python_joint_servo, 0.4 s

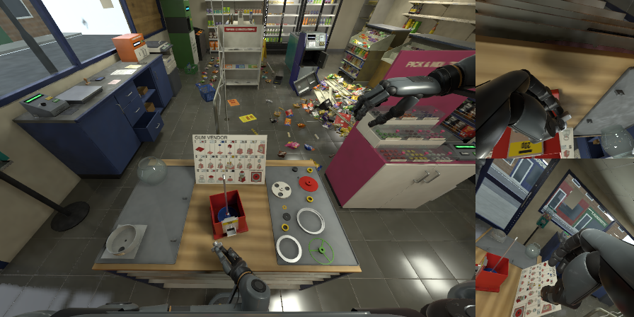R joints 31 65 15 88 122 -102 -48, 517 -360 574, 9 39 -92, 18 90 40, 33, tips 17 22 124, 26 71 125, 6 71 125, -13 40 67. L joints 5 16 -88 87 -40 -103 -38, 306 77 113, 71 70 1, -18 17 97, 3, tips 17 -37 123, 24 -57 125, 6 -57 124, -14 -43 56. Torso joints 936. Base. Head 0 46. Camera 131 0 812, 70 0 -72, 0 -100 0
right.servo_j([0.545, 1.143, 0.264, 1.536, 2.138, -1.777, -0.837])
right.gripper.move(0.033)
right.move_thumb(0.017, 0.022, 0.124)
right.move_index(0.026, 0.071, 0.125)
right.move_middle(0.006, 0.071, 0.125)
right.move_ring(-0.013, 0.040, 0.067)
left.servo_j([0.092, 0.275, -1.532, 1.511, -0.693, -1.789, -0.668])
left.gripper.move(0.003)
left.move_thumb(0.017, -0.037, 0.123)
left.move_index(0.024, -0.057, 0.125)
left.move_middle(0.006, -0.057, 0.124)
left.move_ring(-0.014, -0.043, 0.056)
torso.move(0.936)
base.move(0.000, 0.000, 0.000)
head.move(0.000, 0.802)

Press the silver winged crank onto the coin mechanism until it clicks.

right.move_index(0.026, 0.072, 0.125)
left.servo_j([0.169, 0.213, -1.578, 1.470, -0.617, -1.749, -0.922])
left.gripper.move(0.000)
left.move_thumb(0.022, -0.068, 0.107)
left.move_index(0.022, -0.036, 0.115)
left.move_middle(0.006, -0.040, 0.115)
